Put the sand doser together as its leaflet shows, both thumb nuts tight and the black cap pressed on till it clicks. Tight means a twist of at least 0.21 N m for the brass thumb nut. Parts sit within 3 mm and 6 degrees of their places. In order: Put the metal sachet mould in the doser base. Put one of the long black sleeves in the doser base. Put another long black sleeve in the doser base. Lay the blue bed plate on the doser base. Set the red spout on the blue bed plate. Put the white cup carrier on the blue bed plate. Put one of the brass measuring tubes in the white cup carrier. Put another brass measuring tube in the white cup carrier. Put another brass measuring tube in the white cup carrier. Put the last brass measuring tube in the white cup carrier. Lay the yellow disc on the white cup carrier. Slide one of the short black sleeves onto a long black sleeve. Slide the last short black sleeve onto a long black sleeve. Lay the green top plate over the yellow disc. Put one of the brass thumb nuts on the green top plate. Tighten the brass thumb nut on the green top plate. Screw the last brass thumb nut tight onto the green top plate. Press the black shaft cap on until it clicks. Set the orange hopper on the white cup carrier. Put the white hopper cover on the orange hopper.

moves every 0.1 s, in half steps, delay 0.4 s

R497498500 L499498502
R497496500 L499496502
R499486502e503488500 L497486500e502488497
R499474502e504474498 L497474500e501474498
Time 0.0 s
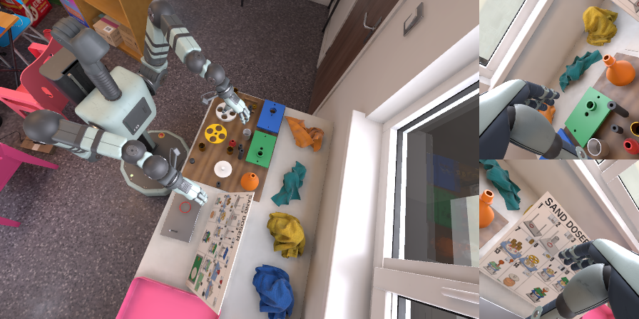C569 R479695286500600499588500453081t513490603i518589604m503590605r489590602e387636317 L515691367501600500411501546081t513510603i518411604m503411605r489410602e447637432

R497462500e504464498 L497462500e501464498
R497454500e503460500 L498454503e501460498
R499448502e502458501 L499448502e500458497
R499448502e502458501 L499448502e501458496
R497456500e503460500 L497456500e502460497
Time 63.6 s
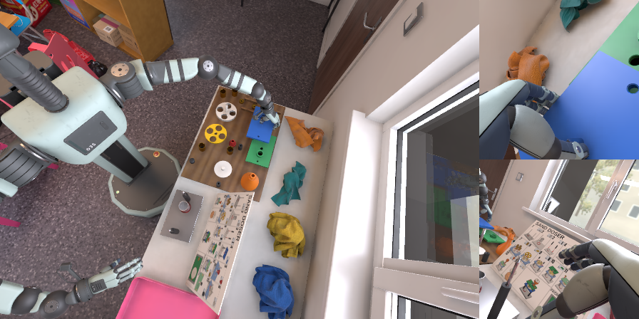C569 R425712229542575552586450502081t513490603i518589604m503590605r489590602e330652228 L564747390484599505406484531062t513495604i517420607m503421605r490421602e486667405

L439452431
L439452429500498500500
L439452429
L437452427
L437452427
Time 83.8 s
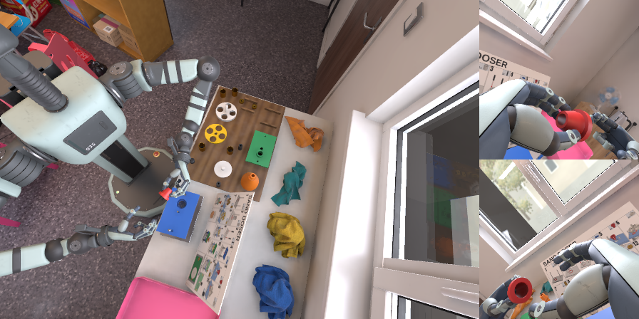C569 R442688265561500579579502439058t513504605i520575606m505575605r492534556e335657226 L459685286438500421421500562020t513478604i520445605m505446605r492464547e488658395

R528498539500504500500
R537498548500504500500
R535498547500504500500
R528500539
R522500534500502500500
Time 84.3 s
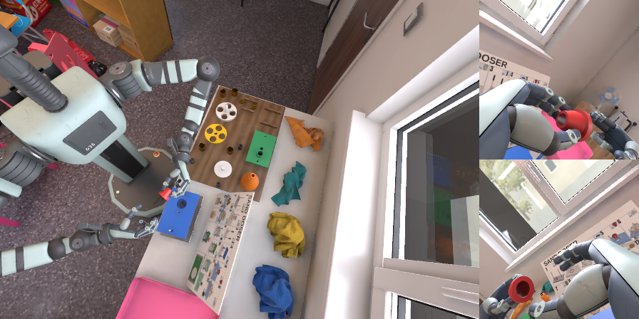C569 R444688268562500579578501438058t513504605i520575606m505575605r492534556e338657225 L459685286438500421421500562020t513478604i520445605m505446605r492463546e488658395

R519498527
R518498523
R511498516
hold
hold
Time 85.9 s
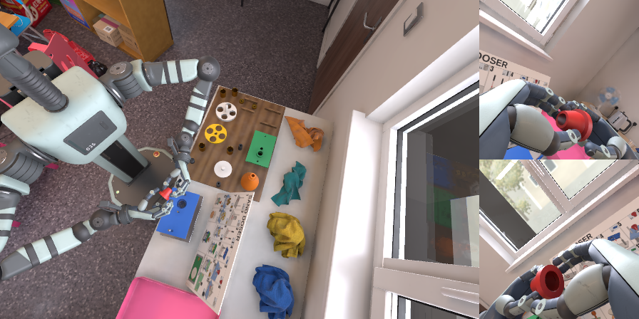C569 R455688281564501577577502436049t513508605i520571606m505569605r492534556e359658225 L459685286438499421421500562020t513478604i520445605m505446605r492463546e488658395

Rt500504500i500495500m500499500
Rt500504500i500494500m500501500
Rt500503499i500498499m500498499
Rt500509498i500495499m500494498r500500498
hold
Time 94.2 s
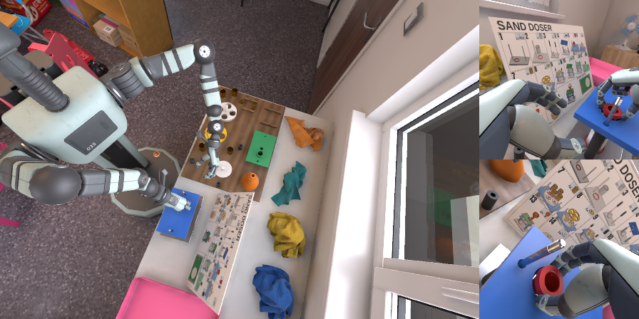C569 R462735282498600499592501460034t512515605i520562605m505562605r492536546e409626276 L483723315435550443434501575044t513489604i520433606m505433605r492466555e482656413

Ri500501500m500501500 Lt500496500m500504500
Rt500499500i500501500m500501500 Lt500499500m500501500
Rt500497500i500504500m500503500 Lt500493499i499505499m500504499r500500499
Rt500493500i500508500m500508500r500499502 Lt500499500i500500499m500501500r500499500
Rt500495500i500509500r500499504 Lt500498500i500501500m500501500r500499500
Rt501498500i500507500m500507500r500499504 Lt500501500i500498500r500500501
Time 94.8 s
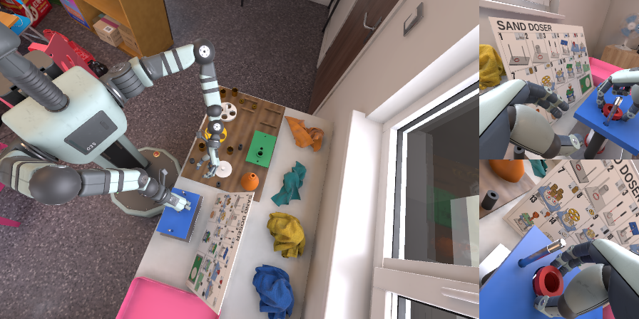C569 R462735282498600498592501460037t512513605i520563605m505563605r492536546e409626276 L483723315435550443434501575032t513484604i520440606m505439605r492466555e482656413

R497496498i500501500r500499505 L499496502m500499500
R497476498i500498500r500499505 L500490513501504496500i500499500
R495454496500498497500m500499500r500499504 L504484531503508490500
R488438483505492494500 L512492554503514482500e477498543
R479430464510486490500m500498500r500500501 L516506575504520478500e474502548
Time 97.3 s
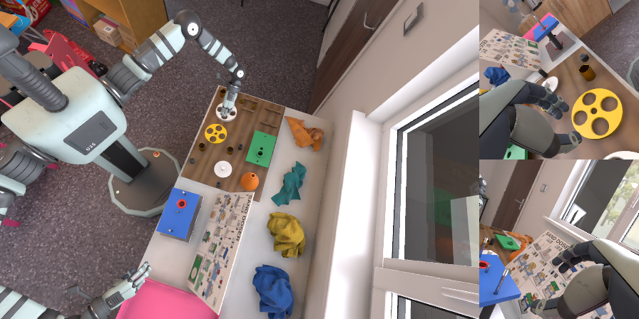C569 R438703223528577558584451524050t513508605i520571605m505571605r492534555e352653225 L505734402484599495517507598028t513481604i520440605m505440605r492466556e470639425

L499520504
hold
hold
hold
R496498502501500498500
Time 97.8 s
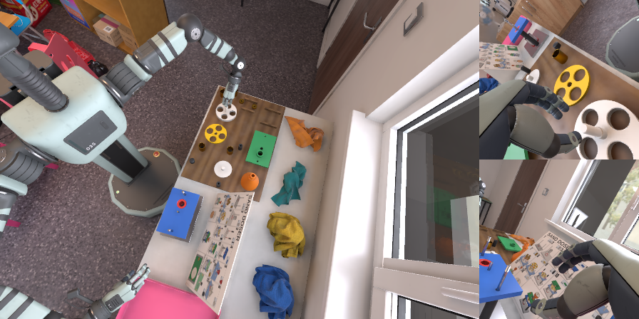C569 R438704222528576559583450525050t513508605i520571605m505571605r492534555e352657224 L509740418499600500531500595028t513481604i520440605m505440605r492466556e471644426

hold
R497500500 L498508499498500499500
L499524502498498499500
L498534503498496499500
R499498502 L499534502
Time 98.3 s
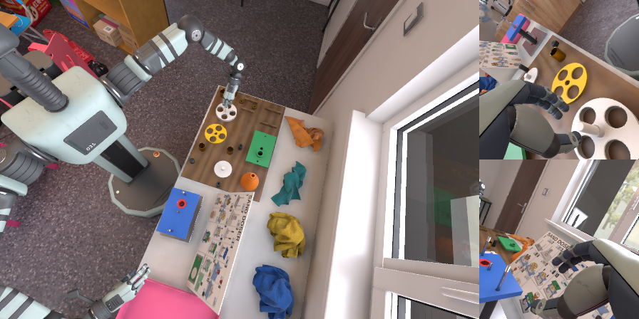C569 R438704222528575560583449525050t513508605i520571605m505571605r492534555e352657224 L509741418499600501531499595028t513481604i520440605m505440605r492466556e471644426

L497530500498500499500
L497526500498500499500
L497520500
hold
hold
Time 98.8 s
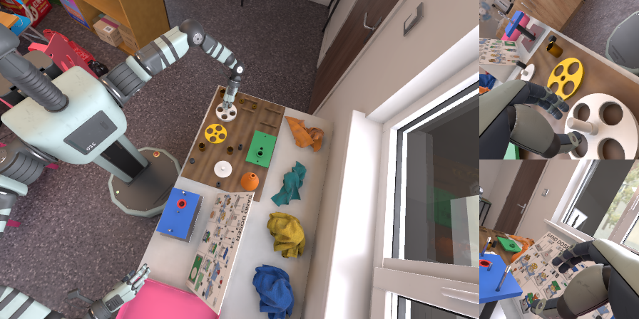C569 R438704222528575560582449525050t513508605i520571605m505571605r492534555e352657224 L509748418500600500530500596028t513481604i520440605m505440605r492466556e472650427

hold
Lt500498500i500503500m500503500
Lt500496500i500505500m500505500
hold
Lt500497500i500505500m500505500
Lt500497500i500505500m500505500
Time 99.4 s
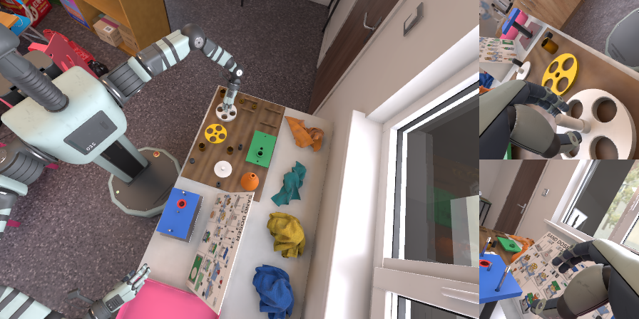C569 R438704222528575560582449525050t513508605i520571605m505571605r492534555e352657224 L509752418500600499530501596028t513481604i520440605m505440605r492466556e472654428

Lt500497500i500505500m500505500
Lt500497500i500505500m500505500
Lt500497500i500505500m500505500
Lt500497500i500506500m500505500
Lt500496500i500503500m500505500
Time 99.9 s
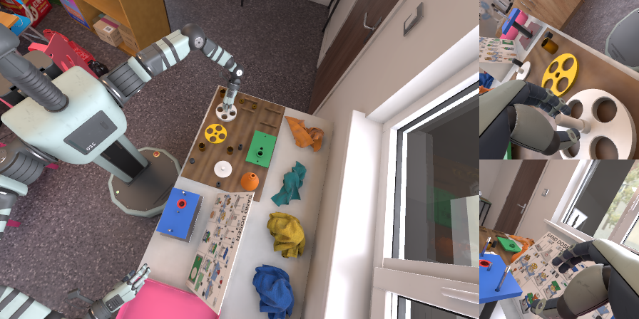C569 R438704222528575560582449525050t513508605i520571605m505571605r492534555e352657224 L509752418500600499530501596017t513477604i520447605m505447605r492466556e472654428

Lt500497499i499502499m500501499
Lt500491497i499505497m500503497r500500498
Lt501485495i498507497m500505496
Lm500506497r500500497
L498484499i498507497m499507497
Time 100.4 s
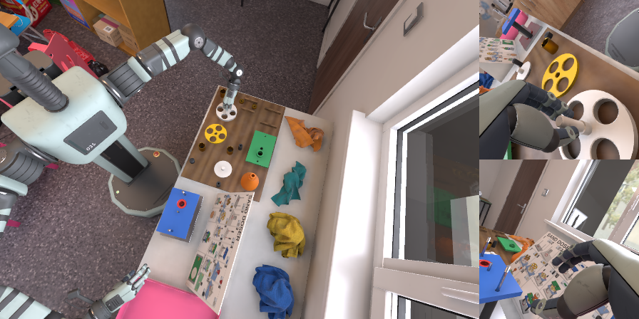C569 R438704222528575560582449525050t513508605i520571605m505571605r492534555e352657224 L509752418500600499530501596008t513474605i520453606m505453606r492466556e472654428

L498462499r500500498
L497434498i498508497r500500498
L495412496t502485495r500500498
L494400491i499508497r500500498
L490396480i499509497r500500498
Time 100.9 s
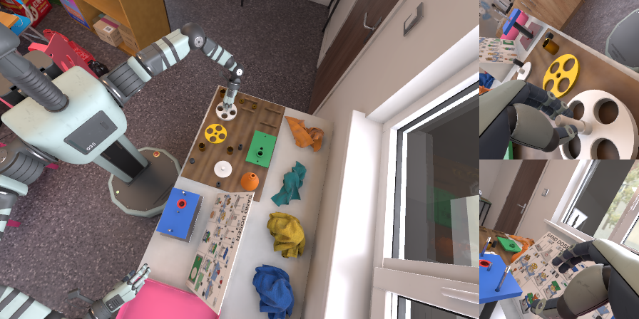C569 R438704222528575560582449525050t513508605i520571605m505571605r492534555e352657224 L509750418500600499530501596006t513472604i520453605m505453605r492466553e472653428

L485402464r500500498e480424470
L480408447e485426454
L476420432e490432440
L470434420r500499499e496440429
L466448412e497446418
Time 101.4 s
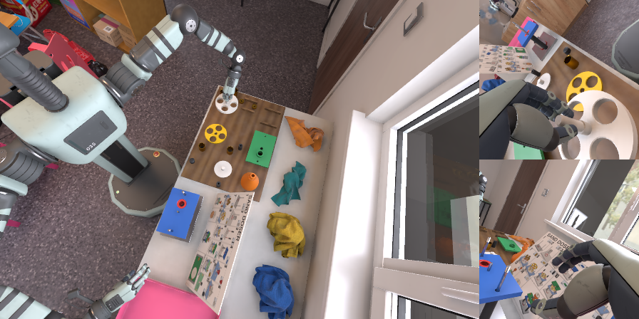C569 R438704222528575560582449525050t513508605i520571605m505571605r492534555e352657224 L508725415501600499529501596005t513472604i521453605m504454605r492466550e468635425

L466458406e489452422
L465464403
L464466405r500499499
L464466405
L464468405e473468437
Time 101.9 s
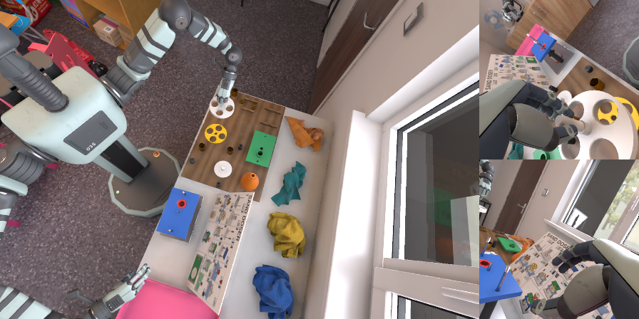C569 R438704222528575560582449525050t513508605i520571605m505571605r492534555e352657224 L501707394501600500529500596005t513472604i521454605m504454605r492465548e465616407

L462472404e474474428
L464476402
L465478401500498500500
L465482403
L462484404
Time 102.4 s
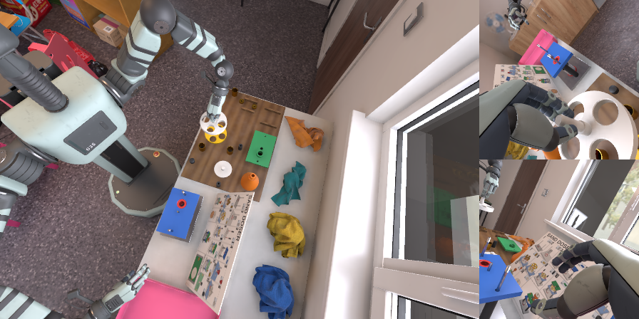C569 R438704222528575560582449525050t513508605i520571605m505571605r492534555e352657224 L492698367501600500529500596005t513472604i521454605m504454605r492464547e457604389

L462488401497500500500
L463492399
L464496402
L464500402
L462502401
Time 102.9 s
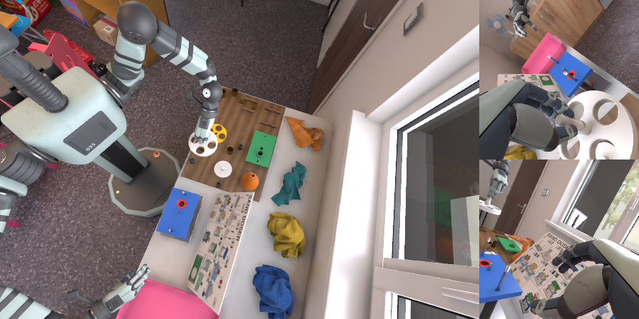C569 R438704222528575560582449525050t513508605i520571605m505571605r492534555e352657224 L483693339501600500528500596005t513472604i521454605m504454605r492464547e448599373

L462504401498498499500
L464506402
L464506402
L464506402i497509496
L464512405e508522466
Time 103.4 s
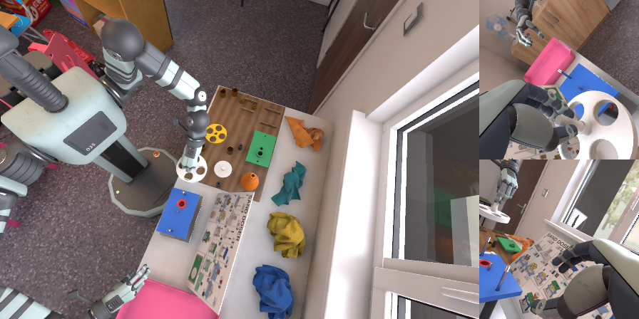C569 R438705222528575560582449525050t513508605i520571605m505571605r492534555e352657224 L473693311500600500528500596005t513472604i521454605m504454605r492464547e442600359

L466524409e528526476
L473542429e538534473
L483566460e540542470
L494570485
L498554499
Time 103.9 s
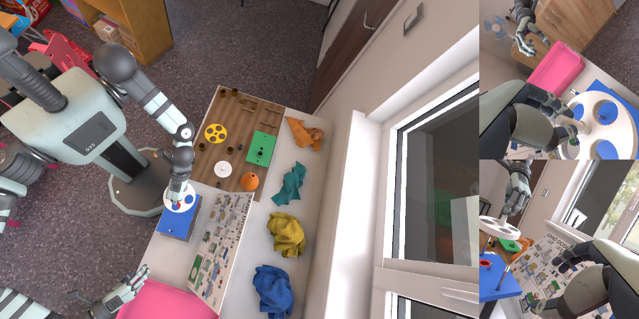C569 R438705221528575560582449525050t513508605i520571605m505571605r492534555e352657224 L464696283501600501527499596005t513472604i520454605m504454605r492464547e438605346

L499534504
L498514506
hold
hold
hold
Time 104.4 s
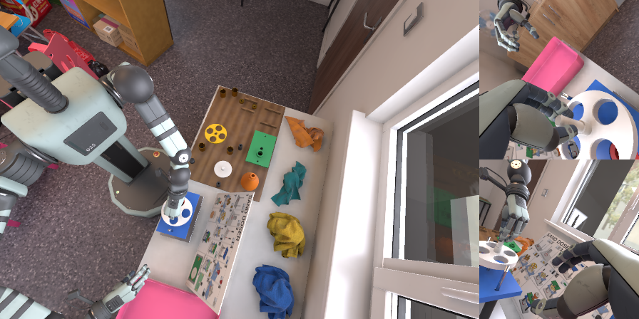C569 R438705222528575560582449525050t513508605i520571605m505571605r492534555e352657224 L461712274501600500527499596005t513472604i520454605m504454605r492464547e446614339

Lt501485494
hold
L501496506
L502496507
hold
hold
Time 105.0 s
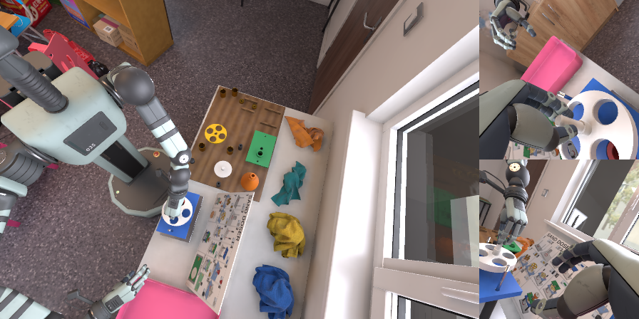C569 R438705222528575560582449525050t513508605i520571605m505571605r492534555e352657224 L461713274501600500527499596005t513472604i520454605m504454605r492464547e447615338

hold
L497502500496498502500
L496504502493496502500
L496504502493496502500
L496504502494496501500
hold
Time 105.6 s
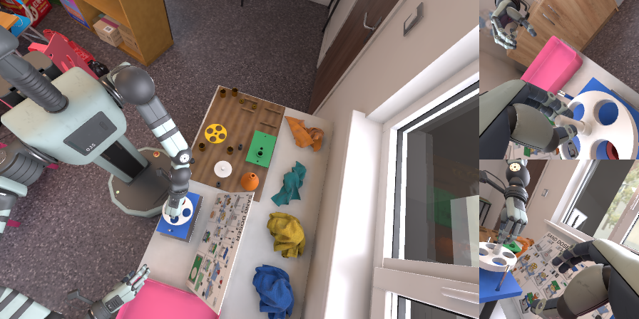C569 R438705222528575560582449525050t513508605i520571605m505571605r492534555e352657224 L461713275501600500527500596005t513472604i520454605m504454605r492464547e447615338

hold
hold
L499502504
L499508504
L499510504
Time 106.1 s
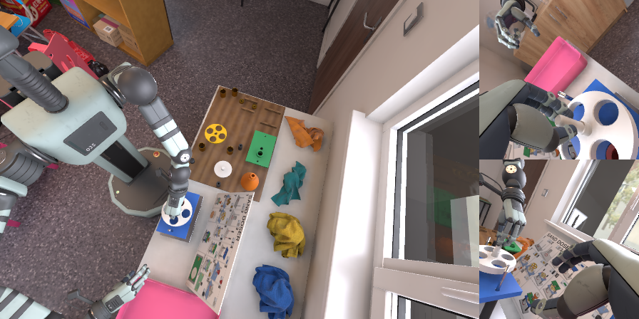C569 R438705222528575560582449525050t513508605i520571605m505571605r492534555e352657224 L460714274500600495524504597005t513472604i520454605m504454605r492464547e448615339

L500510503
L500514503
L499520504
L499522504
L500518503
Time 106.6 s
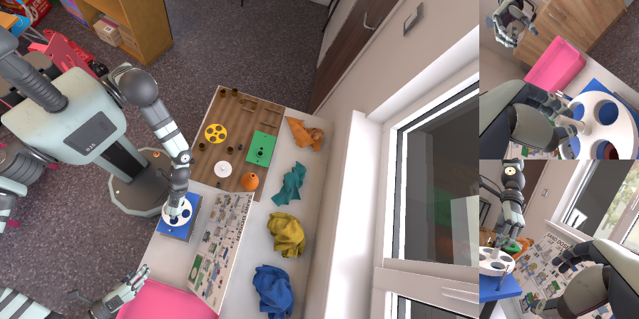C569 R438705222528575560582449525050t513508605i520571605m505571605r492534555e352657224 L460716275500600495524505597005t513472604i520454605m504454605r492464547e449616338

L499510502
L499502502498500499500
hold
L499498504
Lt501489496i498507497m500504498
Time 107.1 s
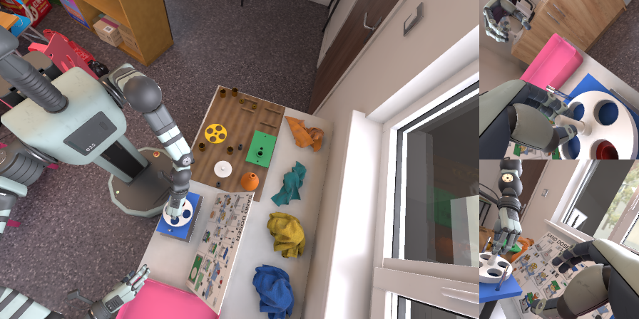C569 R438705222528575560582449525050t513508605i520571605m505571605r492534555e352657224 L460721275500600495524504597005t513472604i520454605m504454605r492464547e451620336

Lt500496499i499502499m500502499
Lt500501500i500499500m500499500
hold
Lt500501500m500499500
Li500499500m500499500
Lt500503500i500497500m500497500
Lt500507500i500491500m500491500r500501502
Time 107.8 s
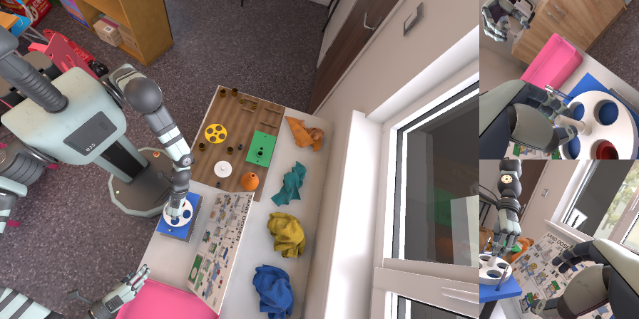C569 R438705222528575560582449525050t513508605i520571605m505571605r492534555e352657224 L460722275500600495524505597008t512473604i520452606m504453605r492464547e451620336

Li500491500m501491500r500501504
Lt500503501i500494500m501494500r500501504
Li500498500r500501505
Lt500499500r500501504
L500496503r500501504
L500476503r500500502
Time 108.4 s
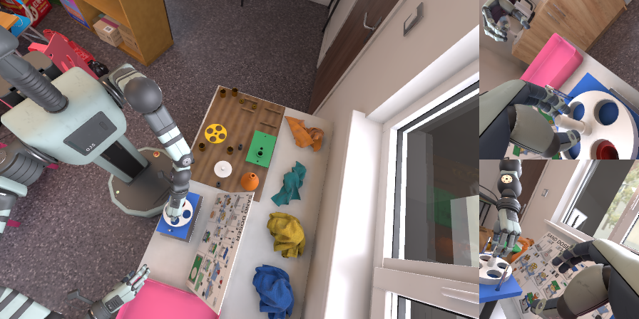C569 R438705222528575560582449525050t513508605i520571605m505571605r492534555e352657224 L460722275500600495524505597023t512480604i520443606m505444605r492465550e451620336

L504456508
L519454534
L535464564
L548476582502502501500
L555486589
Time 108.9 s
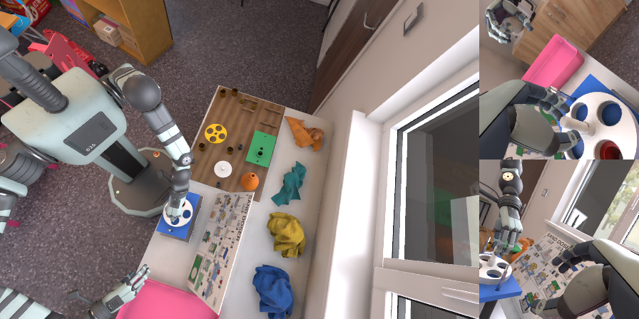C569 R438705221528575560582449525050t513508605i520571605m505571605r492534555e352657224 L461718275501600495524505597024t512479604i520443606m505443605r492466555e450619336

L553492593
L550496596503500500500
L544504598
L538514599
L526526598503502500500
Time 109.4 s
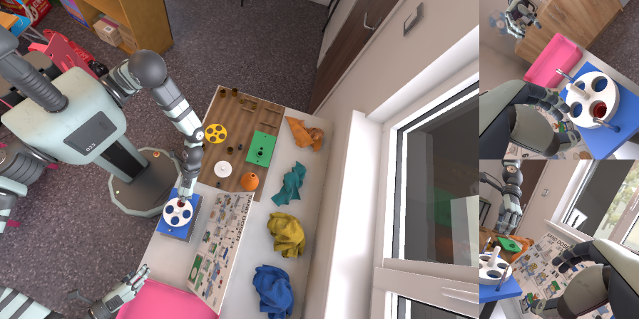C569 R438704222528575560582449525050t513508605i520571605m505571605r492534555e352657224 L472711294500600495525505597024t512479604i520443606m505443605r492466555e454611349

L518538599
L508546596
L498554592
L492560590
L490560586503502500500
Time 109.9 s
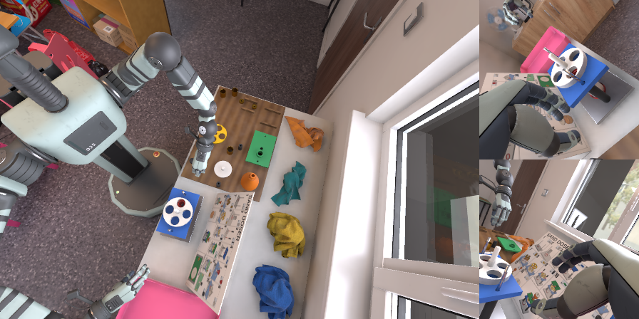C569 R438704222528575560582449525050t513508605i520571605m505571605r492534555e352657224 L481715320500600497526503597024t512479604i520443606m505443605r492466555e462611364

L489562587
L489560584
L491558578
L492556567
L494550541
